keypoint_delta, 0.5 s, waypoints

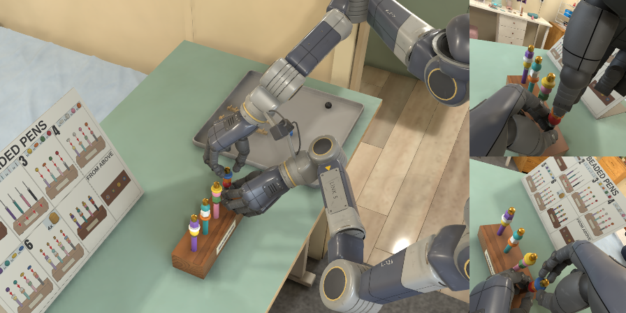R -14 955 943, 2 100 1, -99 2 -17, 16, tips 14 31 124, 24 62 125, 6 62 125, -10 40 64, -21 39 59. L -17 1025 943, -69 58 44, 53 0 84, 5, tips 14 -37 124, 20 -56 125, 4 -58 125, -12 -52 122, -28 -53 109. Base. Camera 1111, 0 70 72, 100 0 0

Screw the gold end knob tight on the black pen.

R499498501480501518515501479t500500500i500500500m500500500r500500501l500500500 L500500500498501496503501505t501483494i500509497m501508497r500500500l498500500 B500500500
